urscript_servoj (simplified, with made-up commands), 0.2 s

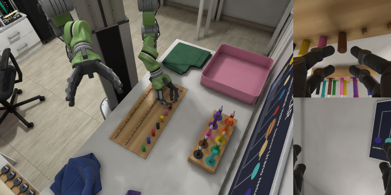R joints -9 -31 58 121 140 85 68, 534 -192 1185, 97 -11 -21, 9 99 -10, 126, tips 18 -74 147, 18 74 147, -18 74 147, -18 -74 147. L joints -27 -25 22 115 126 101 97, 448 122 830, 57 15 -81, -25 97 0, 25, tips 19 21 146, 18 -20 147, -18 -20 146, -18 20 147. Torso joints 688. Base. Camera 942 -183 1634, -57 21 -80, 43 90 -7
right: servoj([-0.1507, -0.5491, 1.0188, 2.1170, 2.4473, 1.4749, 1.1826])
right: rq_move(0)
right: set_thumb([0.018, -0.074, 0.147])
right: set_index([0.018, 0.074, 0.147])
right: set_middle([-0.018, 0.074, 0.147])
right: set_ring([-0.018, -0.074, 0.147])
left: servoj([-0.4653, -0.4370, 0.3773, 2.0156, 2.1960, 1.7616, 1.6895])
left: rq_move(205)
left: set_thumb([0.019, 0.021, 0.146])
left: set_index([0.018, -0.020, 0.147])
left: set_middle([-0.018, -0.020, 0.146])
left: set_ring([-0.018, 0.020, 0.147])
set_torso([0.688])
set_base([0.000, 0.000, 0.0000])

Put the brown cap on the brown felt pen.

left: servoj([-0.4408, -0.4047, 0.3569, 1.9727, 2.2213, 1.7210, 1.6936])
left: set_thumb([0.019, 0.020, 0.146])
left: set_index([0.018, -0.019, 0.146])
left: set_middle([-0.018, -0.019, 0.146])
set_base([0.000, 0.000, -0.0002])
